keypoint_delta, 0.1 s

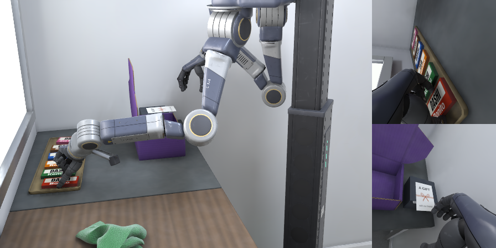R 11 444 1788, 0 100 1, -94 0 35, 60, tips 15 9 125, 21 84 126, 4 85 125, -12 85 122, -27 87 109. L -395 592 1284, -58 81 -7, 11 0 -99, 30, tips 15 -16 124, 15 -77 125, 6 -44 69, -9 -40 61, -20 -39 55. Base. Camera 610, -1 31 95, 100 3 0

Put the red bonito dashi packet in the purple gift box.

R500500500504500499496500502t500500500i500499500m500499500r500500500l499500500 L500498500498500514501500484t500489498i501512498m500500497r500500497l500500498 B500500500
